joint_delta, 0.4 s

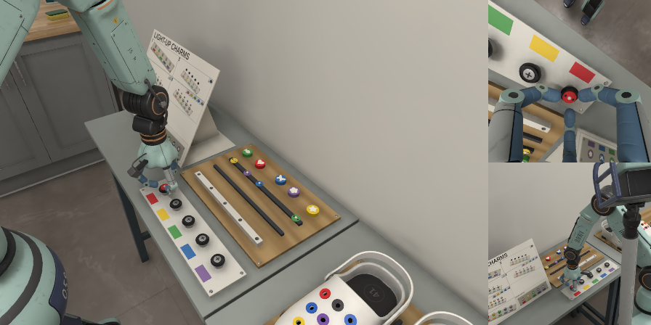R joints -27 32 124 -11 18 -64, 337 180 24, 0 0 -100, -19 98 0, 30, tips 0 -23 132, 20 11 132, -20 12 133. Torso joints 287. Base. Camera 240 -521 640, 33 71 -63, 90 -43 -2

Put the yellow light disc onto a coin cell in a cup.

R505482475523543471501t500500500i500500500m499500500
